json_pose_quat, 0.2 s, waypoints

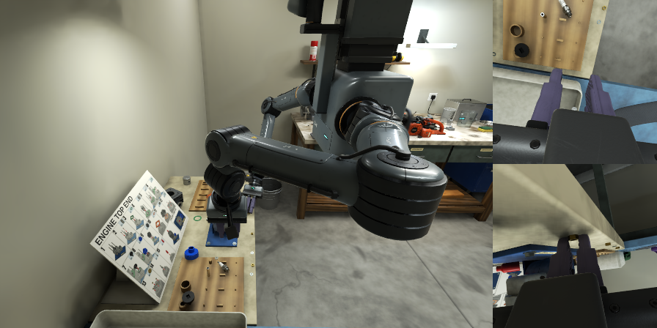R 341 -126 18, 22 74 -64, -96 29 0, 10. L 400 325 303, 0 -26 -97, -100 1 0, 30. Base. Camera 354 830 772, 0 -89 -46, -100 0 0
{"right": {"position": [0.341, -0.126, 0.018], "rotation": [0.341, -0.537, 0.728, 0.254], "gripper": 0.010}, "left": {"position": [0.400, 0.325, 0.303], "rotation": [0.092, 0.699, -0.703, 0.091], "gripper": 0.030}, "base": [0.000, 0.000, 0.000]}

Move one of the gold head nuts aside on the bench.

{"right": {"position": [0.341, -0.126, 0.019], "rotation": [0.341, -0.535, 0.732, 0.249], "gripper": 0.017}, "left": {"position": [0.399, 0.325, 0.303]}}
